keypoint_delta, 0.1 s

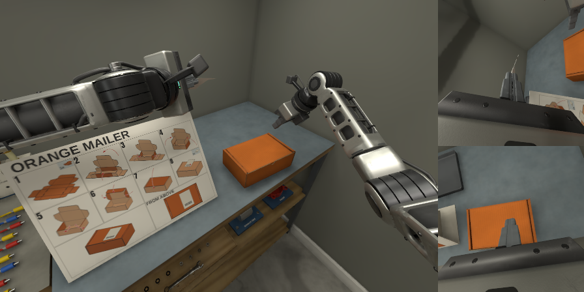R 205 330 548, -30 84 45, 83 -1 56, 0. L -64 137 432, 30 18 93, 21 94 -25, 0. Base. Head -6 38. Camera 1370, 0 61 79, 100 0 0

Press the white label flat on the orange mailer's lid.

R515501525501504491500504492 L544509515509499496510499496 B500500500
